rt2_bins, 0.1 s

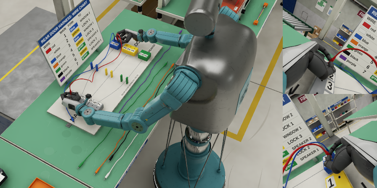R 659 -234 56, 56 76 -34, 81 -59 0, 0, tips 19 36 106, 20 56 108, 7 46 62. L 654 233 57, 56 -79 -26, -82 -57 -1, 0, tips 18 -36 106, 20 -55 108, 6 -45 62. Base. Camera -252 1070 1443, 32 -56 -77, -87 -49 -1

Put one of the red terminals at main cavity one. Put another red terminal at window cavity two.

0 128 128 128 132 125 127 255 128 130 127 128 127 127 128 128 128 128 128 128 126 126 128 255 127 127 128 128 129 127 128 128 128 128 128 128
